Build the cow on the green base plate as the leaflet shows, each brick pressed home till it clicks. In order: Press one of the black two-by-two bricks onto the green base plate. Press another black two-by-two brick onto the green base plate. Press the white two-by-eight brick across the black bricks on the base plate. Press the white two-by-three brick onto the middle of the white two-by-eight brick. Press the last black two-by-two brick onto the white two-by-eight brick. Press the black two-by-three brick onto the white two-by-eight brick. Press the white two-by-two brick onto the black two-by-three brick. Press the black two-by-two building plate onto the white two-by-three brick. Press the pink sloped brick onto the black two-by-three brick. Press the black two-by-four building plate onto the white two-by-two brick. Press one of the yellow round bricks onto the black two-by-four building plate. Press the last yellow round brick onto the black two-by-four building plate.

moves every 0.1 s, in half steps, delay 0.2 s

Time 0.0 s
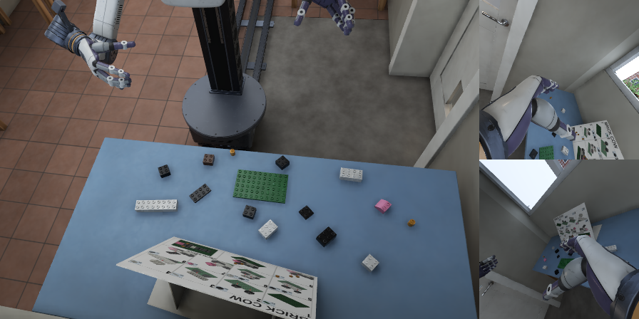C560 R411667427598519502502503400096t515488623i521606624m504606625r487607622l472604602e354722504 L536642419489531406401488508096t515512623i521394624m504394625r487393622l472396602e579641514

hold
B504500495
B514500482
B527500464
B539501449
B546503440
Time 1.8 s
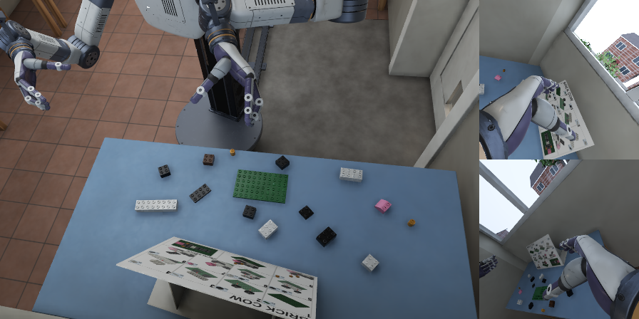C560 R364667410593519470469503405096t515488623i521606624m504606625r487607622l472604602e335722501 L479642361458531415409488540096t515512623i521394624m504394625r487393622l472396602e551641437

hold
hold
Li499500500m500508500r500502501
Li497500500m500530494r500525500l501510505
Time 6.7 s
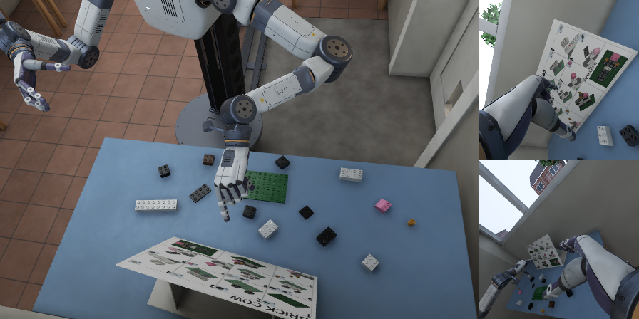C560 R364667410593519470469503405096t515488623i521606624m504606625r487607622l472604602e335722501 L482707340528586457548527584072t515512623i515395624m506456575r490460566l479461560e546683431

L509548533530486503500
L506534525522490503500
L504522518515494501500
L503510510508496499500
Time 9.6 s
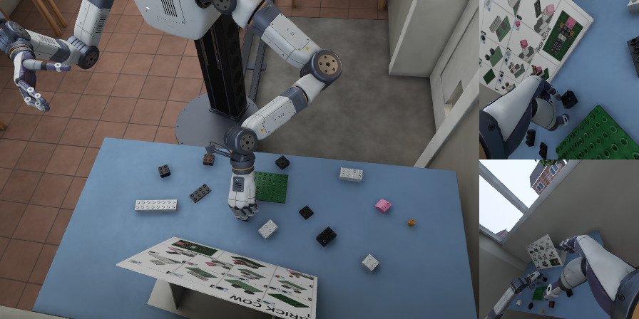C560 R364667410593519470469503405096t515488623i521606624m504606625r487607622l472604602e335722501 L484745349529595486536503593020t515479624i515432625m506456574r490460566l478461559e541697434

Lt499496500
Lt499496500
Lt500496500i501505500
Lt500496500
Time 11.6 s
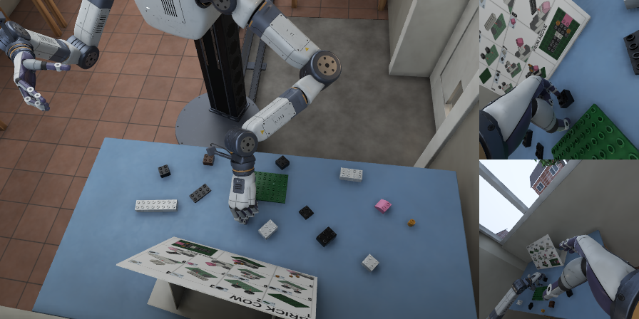C560 R364667410593519470469503405096t515488623i521606624m504606625r487607622l472604602e335722501 L485747350529595487536502593036t515488624i515418625m506456574r490460566l478461559e541698435

L500480500
L500460500
L500448500
L500448500
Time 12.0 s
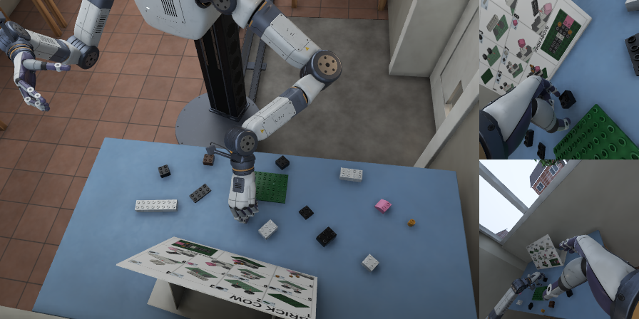C560 R364667410593519470469503405096t515488623i521606624m504606625r487607622l472604602e335722501 L485745350529595487536502593035t515488624i515419625m506456574r490460566l478461559e541697434

L500466500
hold
hold
hold
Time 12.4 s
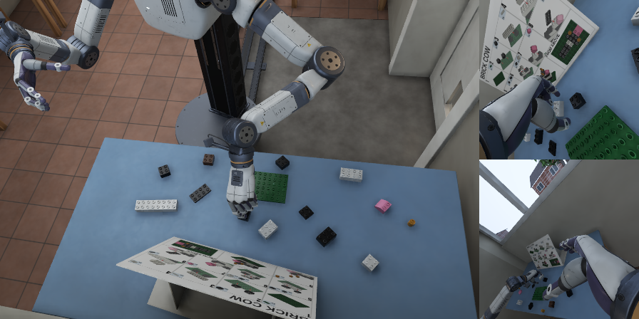C560 R364667410593519470469503405096t515488623i521606624m504606625r487607622l472604602e335722501 L485736350529595487536502593035t515488624i515419625m506456574r490460566l478461559e543693433

hold
L493500498500498500500
L486500494500496500500
L482502489500494500500
L482502491500494500500
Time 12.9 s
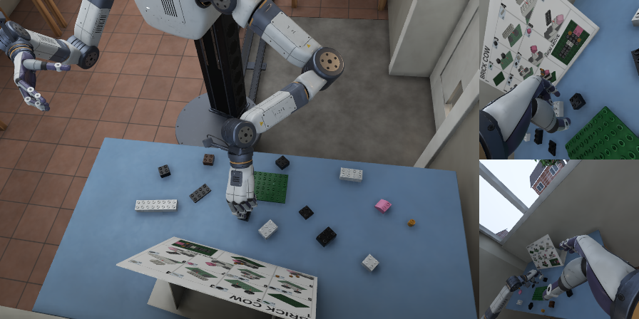C560 R364667410593519470469503405096t515488623i521606624m504606625r487607622l472604602e335722501 L484736349529595488535502594035t515488624i515419625m506456574r490460566l478461559e542694433

L490500495
hold
L500500500
hold
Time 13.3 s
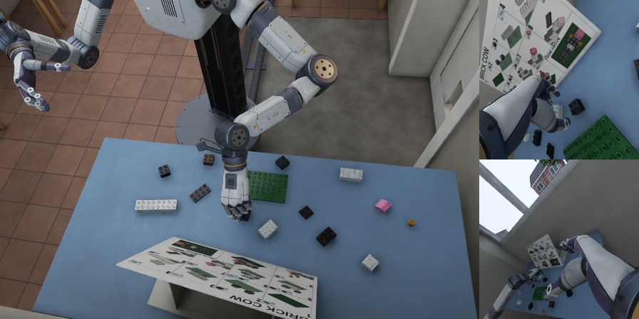C560 R364668410593519470469503405096t515488623i521606624m504606625r487607622l472604602e335722501 L481736348529595489532502595035t515488624i515419625m506456574r490460566l478461559e538698430

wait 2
L500520500t500496500i500505500
L498540501
L499550503t500496500i500505500
L500546500t500496500i500504500
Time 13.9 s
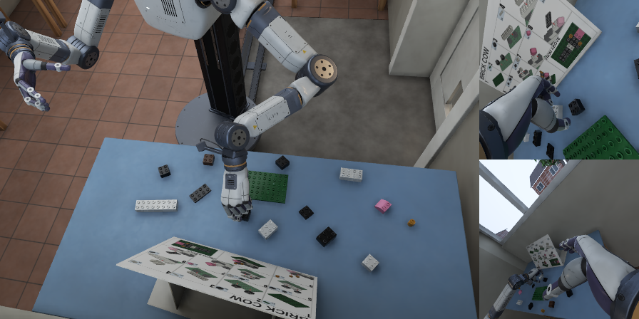C560 R364667410593519470469503405096t515488623i521606624m504606625r487607622l472604602e335722501 L481737348529595488532502595034t515487624i515420625m506456574r490460566l478461559e538698431

L500532500t500496500i500504500
L500516500t500496500i500504500
Lt500496500i500504500
Lt500496500i500504500
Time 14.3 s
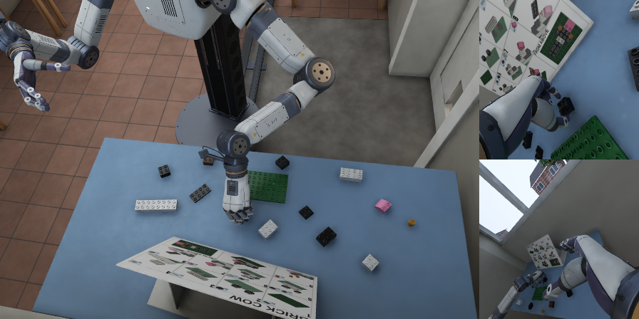C560 R364667410593519470469503405096t515488623i521606624m504606625r487607622l472604602e335722501 L481747348529595488532502595026t515482624i515426625m506456574r490460566l478461559e537702432

Lt500496500i500504500
Lt500496500i500504500
Lt500496500i500504500
Lt500501500i500501500
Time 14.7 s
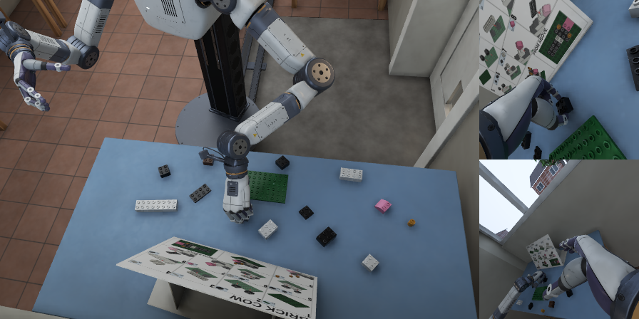C560 R364667410593519470469503405096t515488623i521606624m504606625r487607622l472604602e335722501 L481747348529595488532502595019t515477624i515430625m506456574r490460566l478461559e537702432

Lt501492498i501507498m500500499r500500499l501500499
L500502500t501484496i502515496m500500497r500500497l501500497
Lt502477493i503521493
Lm500500497r500500497l501500497
L499488503t502478493i503521493m500500497r500500497l501500497
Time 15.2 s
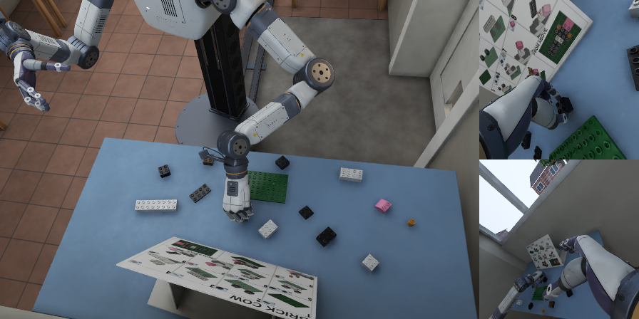C560 R364667410593519470469503405096t515488623i521606624m504606625r487607622l472604602e335722501 L481747348529595488532502595015t515475624i516433625m506456573r490460565l479461558e537702432

L499470504m500500497r500500497
L505458523500496500500t502479494m500500497r500500497l500500498
L513460559500490500500m500500497r500500497l500500498
L517470587500484500500
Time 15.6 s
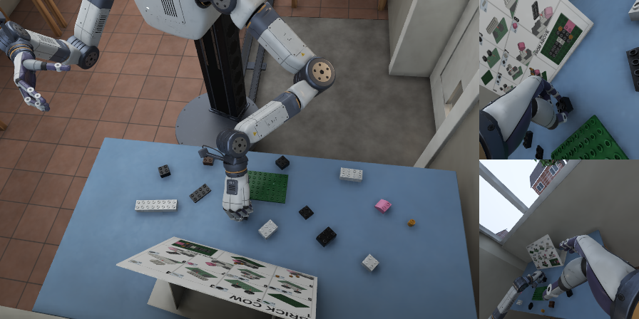C560 R364668410593519470469503405096t515488623i521606624m504606625r487607622l472604602e335722501 L480744348529595488532502595014t515474624i516433625m506456569r490460561l479461555e537701432

L519480599500482500500m500500497r500499498l500499498
L517494585500484500500e538458528
L510512558500490500500e523476520
L506518532502494499500m500499498r499499499l500499499
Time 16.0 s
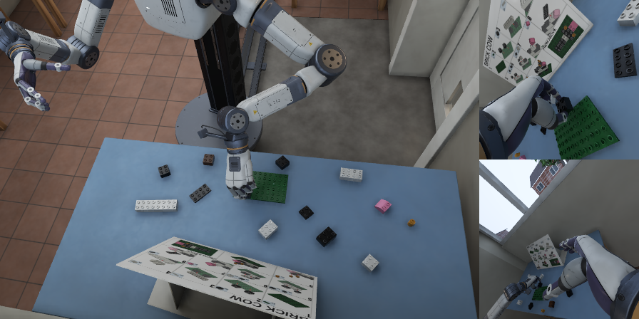C560 R364667410593519470469503405096t515488623i521606624m504606625r487607622l472604602e335722501 L484738365530595491522503597014t515474624i516433625m506456565r490460558l479461552e546693438

hold
hold
L500500500r500499499l500499500
hold
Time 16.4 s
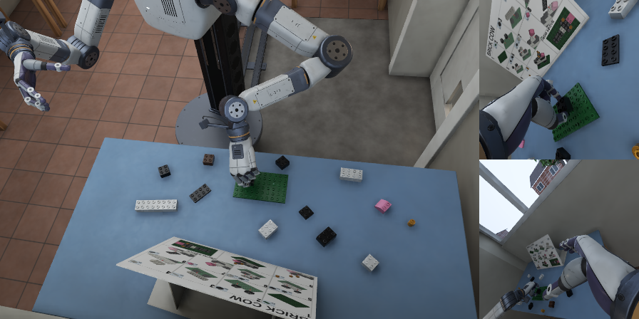C560 R364668410593519470469503405096t515488623i521606624m504606625r487607622l472604602e335722501 L486740373530595492517502598014t515474624i516433625m506455563r490459557l478459551e549690441

hold
L502508499500498500500
L503516501497496499500
L501516502
L500514500500500500500
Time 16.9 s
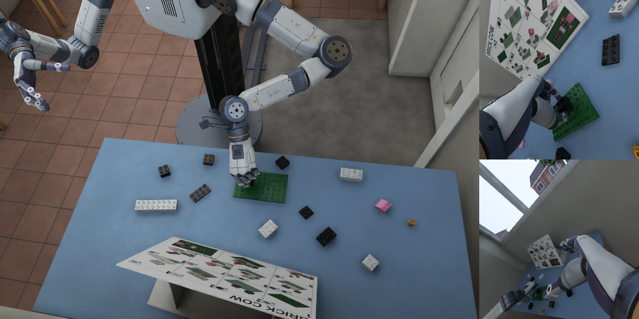C560 R364667410593519470469503405096t515488623i521606624m504606625r487607622l472604602e335722501 L486740373531595493517502599014t515474624i516433625m506455563r490458556l478458551e549691441

L500510500
L500508500
L500504500
L500502500
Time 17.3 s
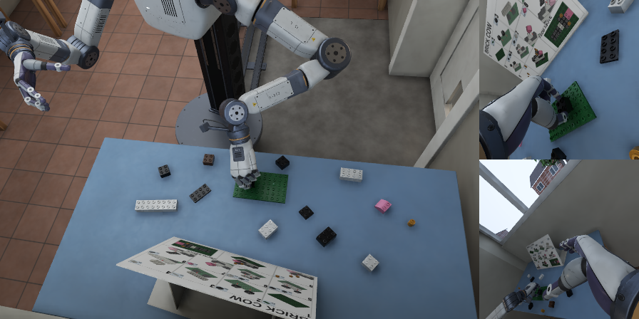C560 R364667410593519470469503405096t515488623i521606624m504606625r487607622l472604602e335722501 L486743373531595492516503599014t515474624i516433625m506455563r490458556l478458551e548693441

hold
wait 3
Lt503478494r500499499
hold
hold
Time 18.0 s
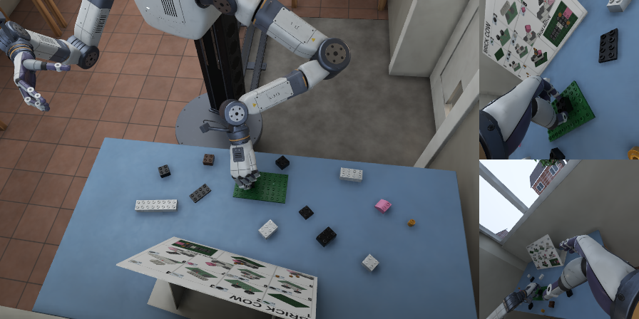C560 R364667410593519470469503405096t515488623i521606624m504606625r487607622l472604602e335722501 L486744373531595492516503599014t515474624i516433625m506455563r490458556l478458551e548693441

L500504500
L500506500
L500514500
L500520500
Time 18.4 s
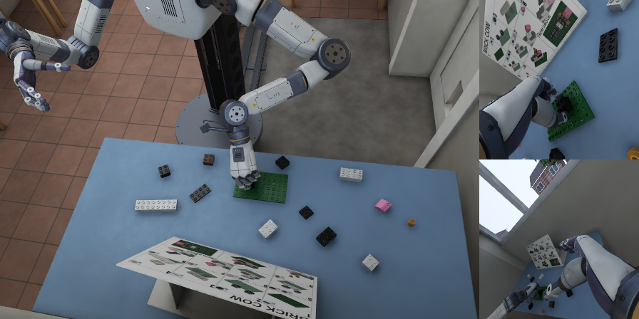C560 R364667410593519470469503405096t515488623i521606624m504606625r487607622l472604602e335722501 L486745373531595492516503599014t516474624i516433625m506455563r490457556l478458551e548693442

L500524500
L502530499
hold
Lt503478493
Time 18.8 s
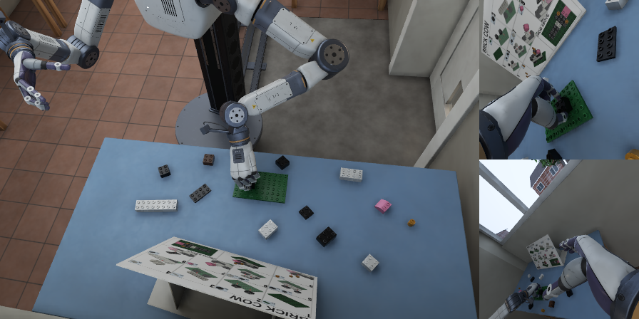C560 R364667411593519470469503405096t515488623i521606624m504606625r487607622l472604602e335722501 L486746373531595492516504599014t514474624i516433625m506455563r490457556l478458551e548695442

hold
hold
L502510499t502489497i501511497
L502500499t501500500i500500501
L502500499t500502500i500498500
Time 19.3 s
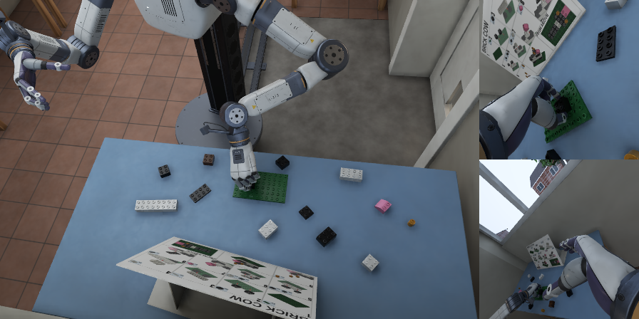C560 R364667411593519470469503405096t515488623i521606624m504606625r487607622l472604602e335722501 L486747373531595492516504599014t514474624i516433625m506455563r490457556l478458551e547695442

L503498501t500504500i500496500
hold
hold
Lt500502500i500499500m500501504r500501504l501502502
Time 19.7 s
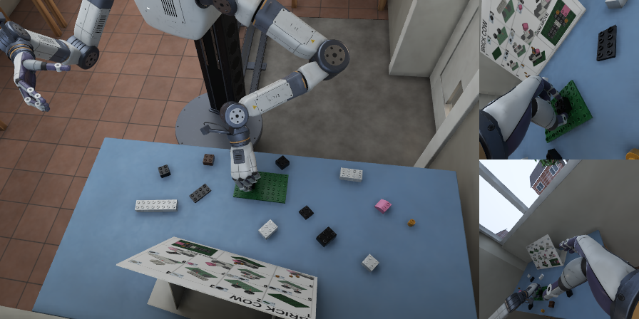C560 R364667410593519470469503405096t515488623i521606624m504606625r487607622l472604602e335722501 L486746373531595493516503599020t514477624i515430625m506455563r490457556l478458551e548695442

Lt501501500i500499500m500501506l501502503
Li500498500m500500506r500502507l501502506
Lm500500506
L500496500t501507500i500493500m500500506r500500503l500501503
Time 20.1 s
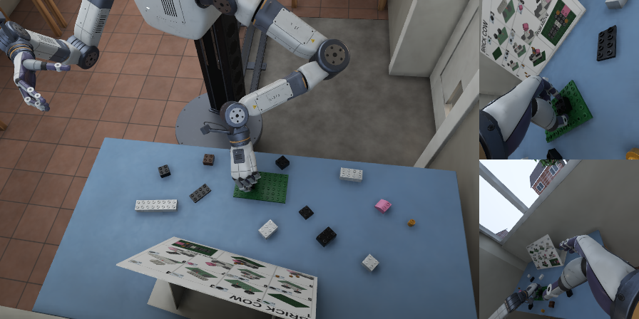C560 R364667410593519470469503405096t515488623i521606624m504606625r487607622l472604602e335722501 L486746373531595493516503599022t514479624i515428625m506456567r490458559l479460553e548694442

L500478500t500508500i499492500r500500502l500500502
L505460503500504500500i500493500r500500502l500500502
L513464508500510500500e527424493
L519478515500516500500r500500502e535410504
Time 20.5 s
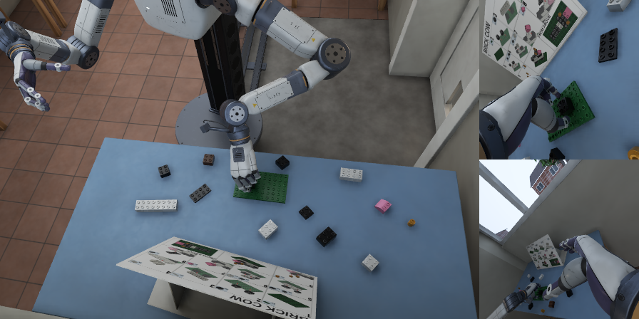C560 R364667410593519470469503405096t515488623i521606624m504606625r487607622l472604602e335722501 L486743373531595492516503599032t515485624i515421625m506456574r490459564l479461558e548693442

L520484517501518502500e530436522
L519488521503524501500e527488552
L531490526503530501500
L545490530500534500500
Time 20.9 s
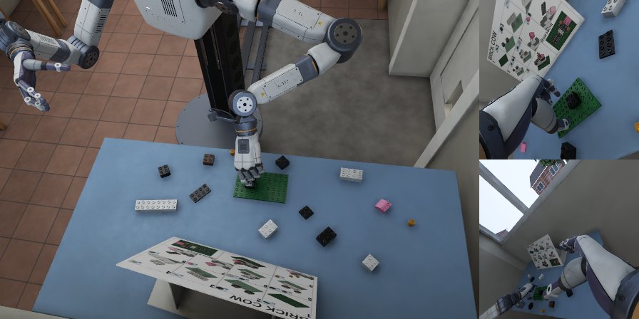C560 R364667410593519470469503405096t515488623i521606624m504606625r487607622l472604602e335722501 L490738376529595489528503596035t515487624i515419625m506456574r490459566l479461559e555679443

L552488532500536500500e515546619
L550488532500538500500e506536611
L548490531500538500500e502522598
L546492531500538500500e502506585
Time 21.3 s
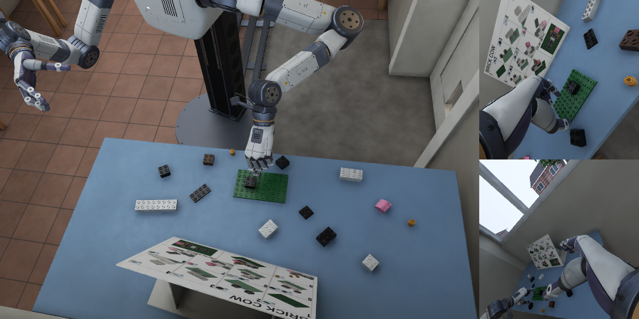C560 R364667410593519470469503405096t515488623i521606624m504606625r487607622l472604602e335722501 L498736381526595484548502588035t515487624i515419625m506456574r490459566l479461559e559686465

L546492531500536500500e498502572
L542496526500532500500e493508557
L531508519500524500500e488520540
L516516512500516500500e486526523
